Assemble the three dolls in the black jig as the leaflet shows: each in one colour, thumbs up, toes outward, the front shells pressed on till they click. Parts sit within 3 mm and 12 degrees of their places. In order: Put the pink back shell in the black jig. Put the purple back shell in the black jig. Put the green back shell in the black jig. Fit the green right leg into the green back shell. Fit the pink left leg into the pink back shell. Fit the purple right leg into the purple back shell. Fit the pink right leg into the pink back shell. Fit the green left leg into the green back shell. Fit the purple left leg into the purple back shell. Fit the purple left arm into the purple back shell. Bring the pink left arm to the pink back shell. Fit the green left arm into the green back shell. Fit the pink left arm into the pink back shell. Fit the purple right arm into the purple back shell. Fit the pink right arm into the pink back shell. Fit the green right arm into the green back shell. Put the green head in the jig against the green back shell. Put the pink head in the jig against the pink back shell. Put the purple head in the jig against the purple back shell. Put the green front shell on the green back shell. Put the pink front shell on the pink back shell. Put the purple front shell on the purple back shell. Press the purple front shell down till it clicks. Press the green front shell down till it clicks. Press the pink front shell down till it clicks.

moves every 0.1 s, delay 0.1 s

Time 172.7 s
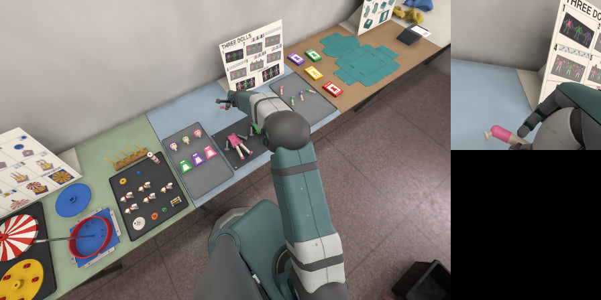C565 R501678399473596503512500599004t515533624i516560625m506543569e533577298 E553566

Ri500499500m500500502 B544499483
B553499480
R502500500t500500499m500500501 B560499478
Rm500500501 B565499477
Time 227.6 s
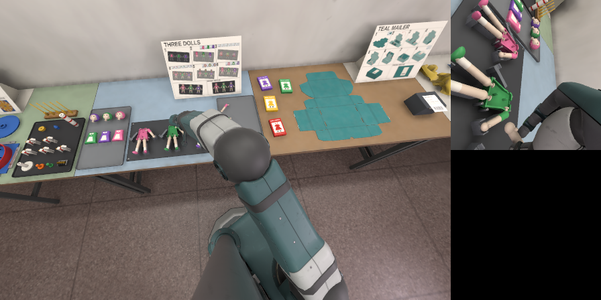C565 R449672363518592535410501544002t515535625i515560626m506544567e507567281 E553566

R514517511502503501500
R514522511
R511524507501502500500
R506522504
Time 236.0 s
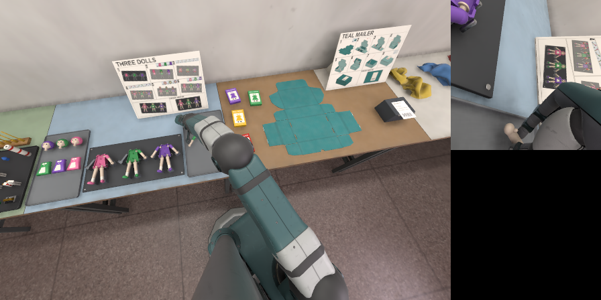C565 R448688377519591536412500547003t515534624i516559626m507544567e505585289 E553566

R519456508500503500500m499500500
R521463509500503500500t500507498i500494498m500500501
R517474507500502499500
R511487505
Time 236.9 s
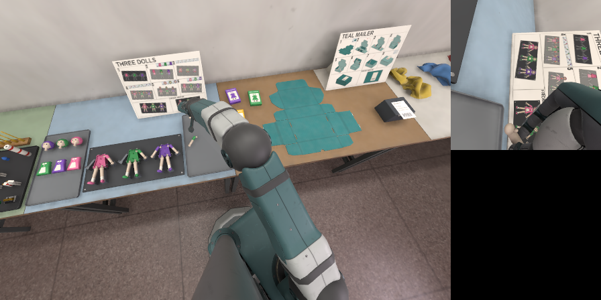C565 R456672381521591535413501550003t515534625i516559626m507544568e510574288 E553566

B481500477
R500499499500501500500 B466501460
R500499499 B454502446
B444503435
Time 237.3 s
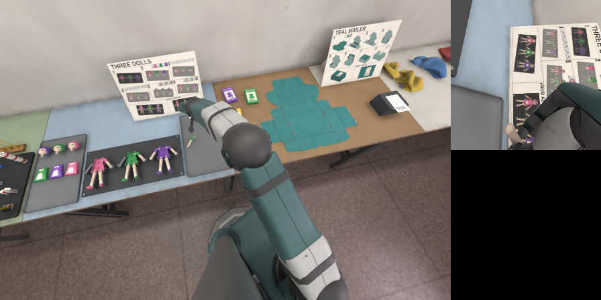C565 R456672381521591535414501550003t515534624i516559626m507544568e510574287 E553566

R501500500 B438504428
B436504425
Rt502506499 B437504427
B441504433
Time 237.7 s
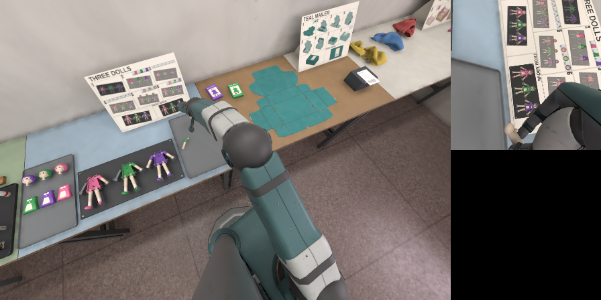C565 R457672381521591535414500551003t515534625i516559626m507544568e510574287 E553566

B449503442
B461502456
R500500501 B475501471
R500500501 B488501488
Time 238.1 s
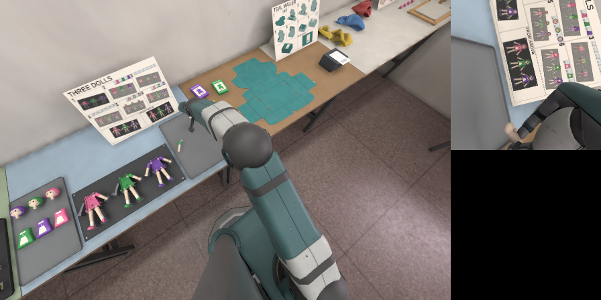C565 R457672381521591535414501551003t516534625i516559626m507544568e511574288 E553566

R499500500 B492500505
R499500499500500500500 B485500521
B472500535
R497499498 B460499549
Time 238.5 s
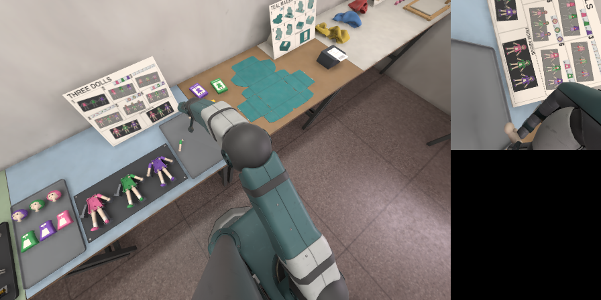C565 R455672381521592535414500551003t516534625i516559626m507544568e509574287 E553566

R498499498t499507498 B451498563
B444497571
B438496577
R499499499 B435495581
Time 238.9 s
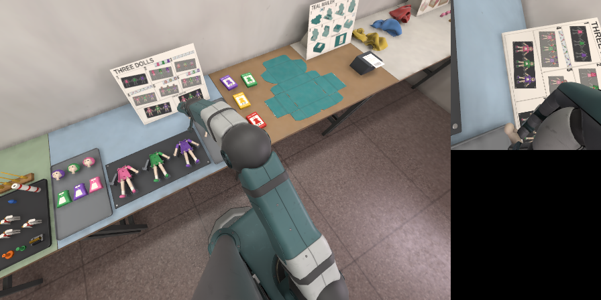C565 R455672380521591535414500550003t515534625i516559626m507544568e505574284 E553566

B435495581
B437495577
R502499500500500500500 B442496571
B449497562
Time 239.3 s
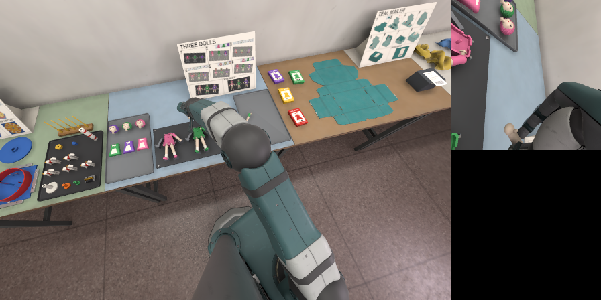C565 R455672381521591535414500550003t515534625i516559626m507544568e506574285 E553566

B458498550
R502500500 B469498538
B481499523
R502500501
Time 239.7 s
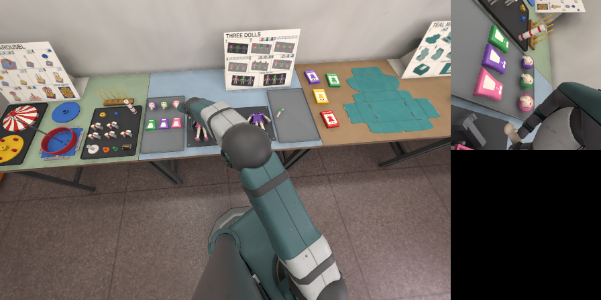C565 R456672381521591535414501550003t515534625i516559626m507544568e510574287 E553566

R503500502
hold
hold
hold
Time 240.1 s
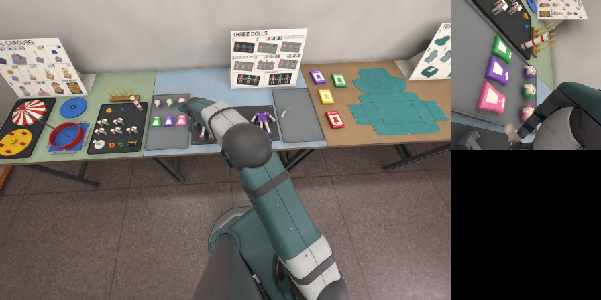C565 R456672381521591535414501550003t515534625i516559626m507544568e510574288 E553566

hold
R503505501
R505511502501500500500
R507519503501501500500
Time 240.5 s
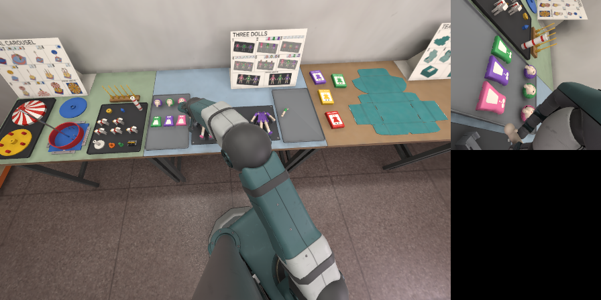C565 R457673381521591535414501551003t515534625i516559626m507544568e510575288 E553566

R508524503
R506524502
R503522501
R501516500
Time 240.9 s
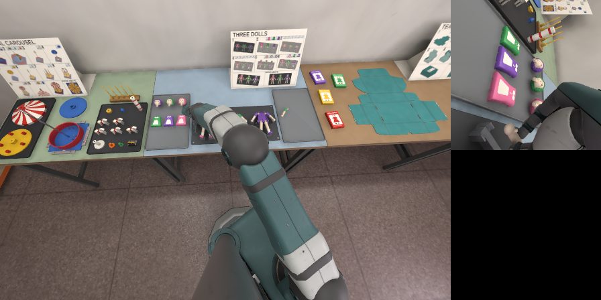C565 R459682382522591535414500551003t515534625i516559626m507544568e510581291 E553566

R500511500
Rt501506498
hold
hold
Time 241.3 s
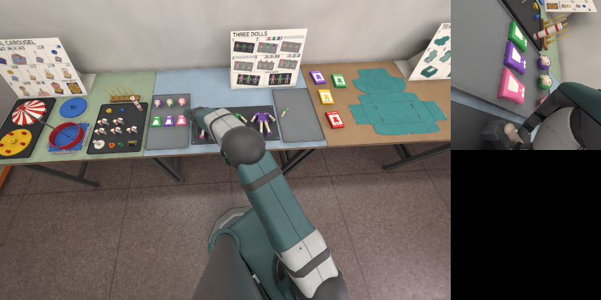C565 R459686383522591535414500551003t515534625i516559626m507544568e510583291 E553566

hold
R500501499
R500503499500499499500
R500506499
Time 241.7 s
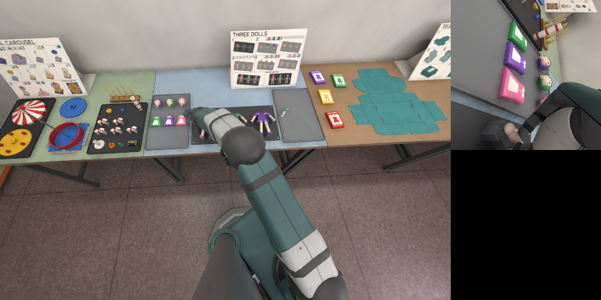C565 R459686382522591535414500551003t515534625i516559626m507544568e509583292 E553566

R500506500
R500505500
R500503499
R500502499
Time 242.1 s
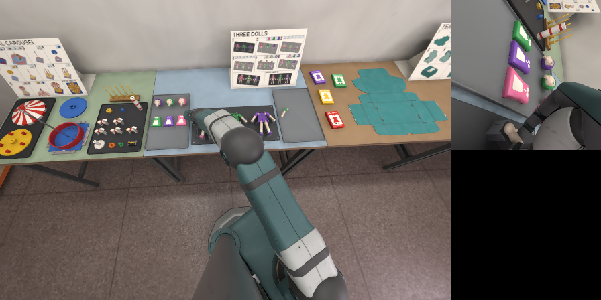C565 R459689382522591536414501551003t515534625i516559626m507544568e509585292 E553566

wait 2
Rt501505499i501495499
Rt500502500i500498500
Rt500499500i500501500
Rt500497500i500503500
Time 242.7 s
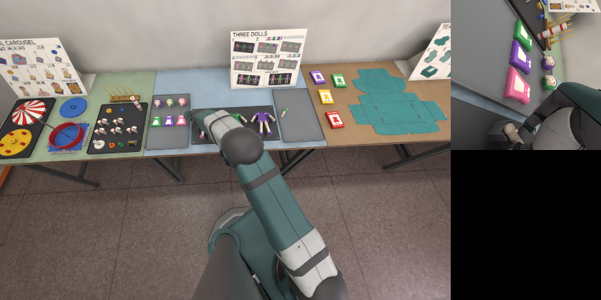C565 R459689382522591536414501551004t515533625i515560627m507544568e509585292 E553566

Rt500495499i499504499
Rt500496500
Rt500499500i499503500m500500502
Rt500501500i500501500m500499503
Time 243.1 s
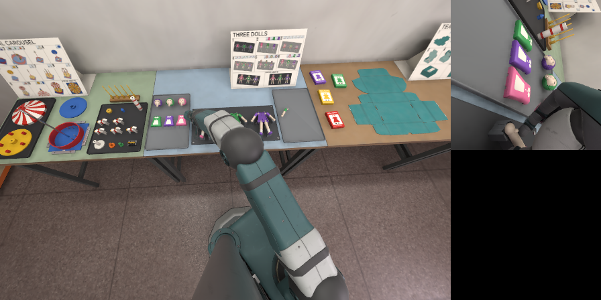C565 R459689382522591536414501551010t515529625i515563626m507544568e509585292 E553566

Rm500499503
Rt500501500m500499503
Rm500500502
R500496500m500500502
R500491500m500500502
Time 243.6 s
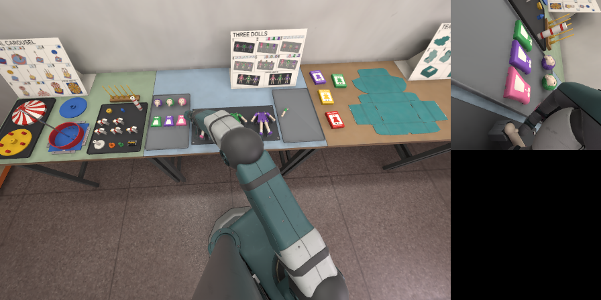C565 R459689382522591536414501551008t515530625i515564626m507543572e509585292 E553566

R500482499m499501502
R501474496501499500500
R503473486501498499500
R506479474502497499500
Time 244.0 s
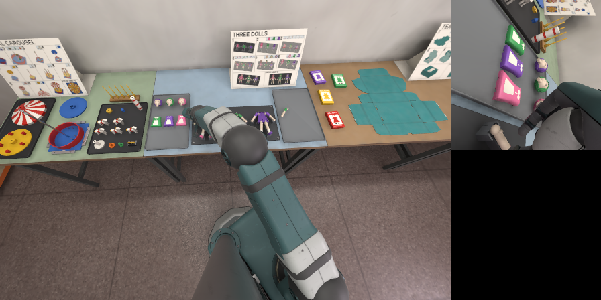C565 R459680380522590537413501549008t515530625i515564626m506544574e510577289 E553566

R510489460503495499500
R513497449503494498500
R515501444503493498500
R515502444504493498500
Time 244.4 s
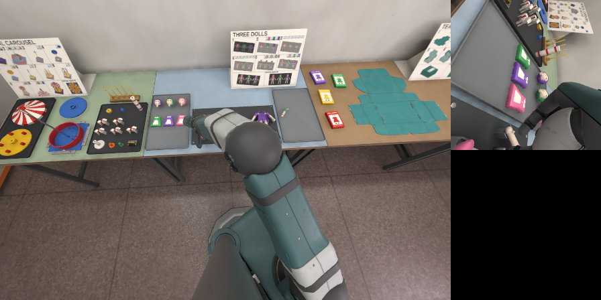C565 R464677361520588543409500542008t515530625i515564626m506544574e512562281 E553566

R517503444504493498500
R517503448503494498500
R514503459502495499500
R509502472502497499500
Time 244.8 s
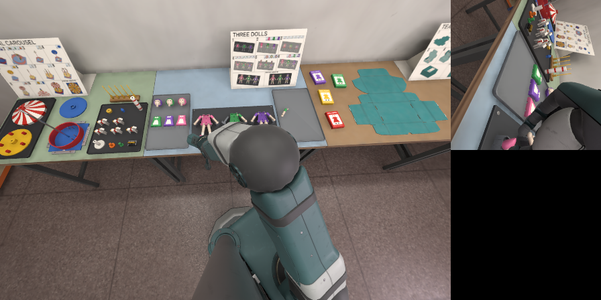C565 R470678341518585550406500534008t515530625i515564626m506544574e514554274 E553566

R505501486
hold
hold
hold
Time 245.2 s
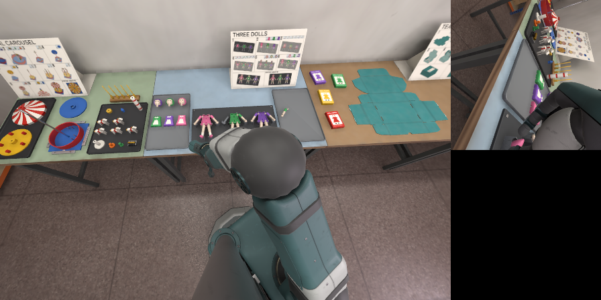C565 R472678338517585550406500533008t515530625i515564626m506544574e514553272 E553566

hold
R500500499500500500500
B502500499
B509500498
B519500496
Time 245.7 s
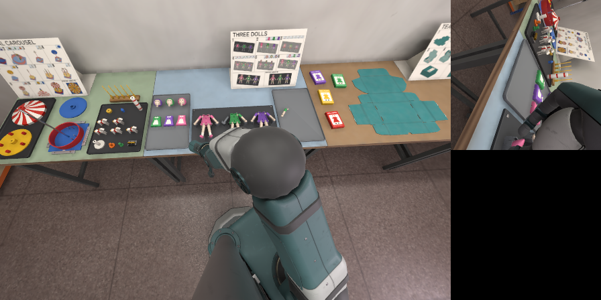C565 R472678338517585550406500533008t515530625i515564626m506544574e515553273 E553566

B529500497
R501500501 B538500498
B547501496
B555501493
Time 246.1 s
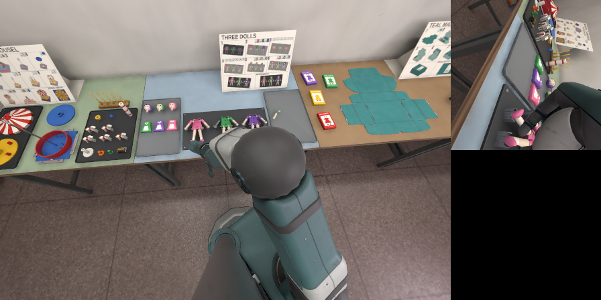C565 R472678338518585550406500533008t515530625i515564626m506544574e514553273 E553566

B562501490
B567500486
B570500484
B572500483
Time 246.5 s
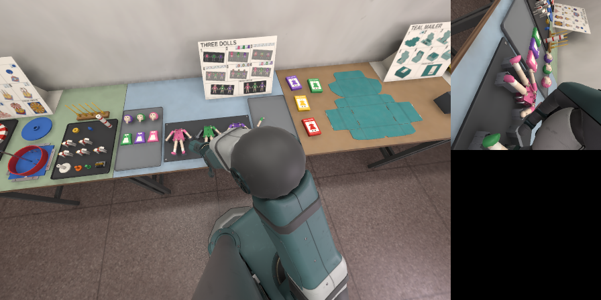C565 R472678338517585550406500533008t515530625i515564626m506544574e517553275 E553566

B573500483
B572500481
B570500481
B566500481
